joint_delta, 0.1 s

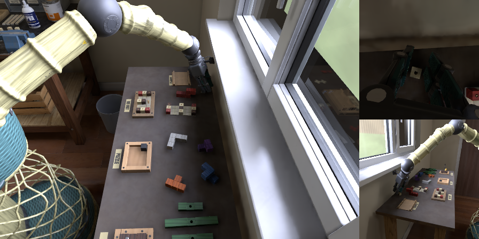R joints 115 -8 13 63 -44 -48 89, 1002 -92 40, 29 -33 -90, -75 -66 0, 31. Torso joints 554. Base. Camera 400 -803 779, 36 58 -73, 86 -52 1

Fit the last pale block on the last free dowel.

R495498497499499505503500 B500500500
